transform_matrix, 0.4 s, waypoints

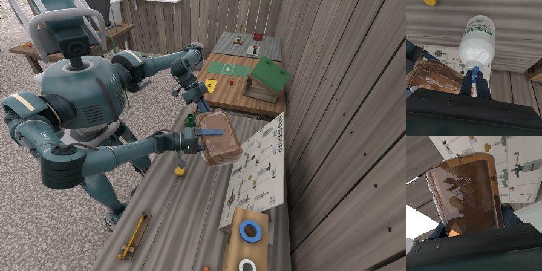R 553 115 228, 78 62 -3, -17 17 -97, 90. L 442 233 235, 61 1 -79, -3 100 -1, 11. Base. Camera 774 -383 746, -36 64 -68, 86 51 3
right matrix: 0.598 -0.172 0.783 0.553 -0.765 0.167 0.622 0.115 -0.237 -0.971 -0.032 0.228; gripper: 0.090
left matrix: -0.790 -0.034 0.612 0.442 -0.032 0.999 0.014 0.233 -0.612 -0.009 -0.791 0.235; gripper: 0.011
base: 0.000 0.000 0.000

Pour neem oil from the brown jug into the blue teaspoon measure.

right matrix: 0.600 -0.164 0.783 0.553 -0.766 0.164 0.621 0.115 -0.230 -0.973 -0.027 0.230; gripper: 0.080
left matrix: -0.789 -0.034 0.613 0.442 -0.032 0.999 0.014 0.233 -0.613 -0.009 -0.790 0.236; gripper: 0.000
